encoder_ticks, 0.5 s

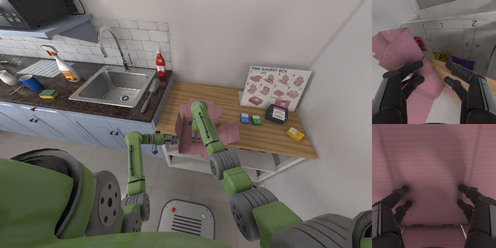R joints -24 27 26 45 41 -120 -118, 572 24 817, 0 0 -100, -100 -6 0, 99, tips 19 -58 147, 18 57 146, -18 58 146, -18 -57 146. L joints 24 -18 30 87 83 -104 -89, 499 171 831, 47 -64 -61, 34 77 -54, 44, tips 19 30 146, 18 -30 147, -18 -28 146, -18 30 146. Torso joints 701. Base. Camera 104 14 1540, 60 10 -80, 17 -99 0
1774,2353,2344,2556,2518,679,701,99,19,-58,147,18,57,146,-18,58,146,-18,-57,146,2320,1845,2393,3034,2997,870,1030,44,19,30,146,18,-30,147,-18,-28,146,-18,30,146,701,0,0,2048

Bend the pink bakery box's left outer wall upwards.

1774,2350,2335,2556,2511,692,693,102,19,-57,147,18,61,147,-18,58,147,-18,-59,147,2284,1850,2418,3028,2985,841,1118,45,19,30,146,18,-30,147,-18,-32,146,-18,30,146,701,0,0,2048
